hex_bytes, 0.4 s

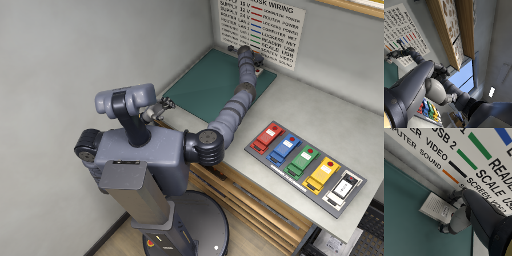R 184 1126 1197, 0 100 0, 65 0 76, 65, tips 15 7 124, 24 87 125, 6 87 125, -10 41 66, -21 40 59. L -242 872 734, 71 -38 -60, -49 34 -80, 52, tips 15 -14 124, 21 -80 125, 4 -80 125, -12 -81 122, -27 -83 109. Base. Camera 1154, -12 80 58, 99 15 0

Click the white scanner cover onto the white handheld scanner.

80177B7FF80080080053A80080080080080080080080080080080080080080080080080080080080080075C800800800800800800800800800800800800800800800800800800
